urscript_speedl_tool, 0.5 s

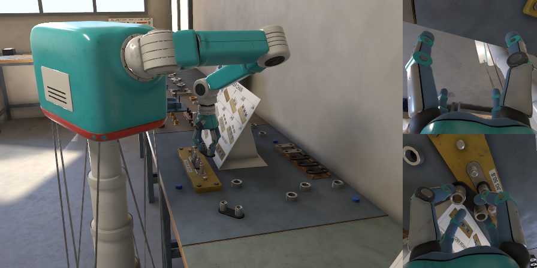R 16 490 1224, 0 100 -1, -48 1 87, 67, tips 0 -39 123, 18 0 118, 0 41 123, -18 0 118. L -235 456 1505, -1 100 -1, 95 1 -30, 126, tips 0 73 123, 73 0 123, 0 -73 123, -73 0 123. Base. Camera 597, 0 34 94, 100 1 0

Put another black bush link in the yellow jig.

speedl(in_tool([-0.021, 0.222, 0.001, 0.00, -0.01, 0.41]), a=5) # right
rq_move(148) # right
set_thumb([0.000, 0.000, 0.000]) # right
set_index([0.000, 0.000, 0.000]) # right
set_middle([0.000, 0.000, 0.000]) # right
set_ring([0.000, 0.000, 0.000]) # right
speedl(in_tool([0.000, 0.000, 0.000, 0.00, 0.00, 0.00]), a=5) # left
rq_move(0) # left
set_thumb([0.000, 0.000, 0.000]) # left
set_index([0.000, 0.000, 0.000]) # left
set_middle([0.000, 0.000, 0.000]) # left
set_ring([0.000, 0.000, 0.000]) # left
set_base([0.000, 0.000, 0.000])
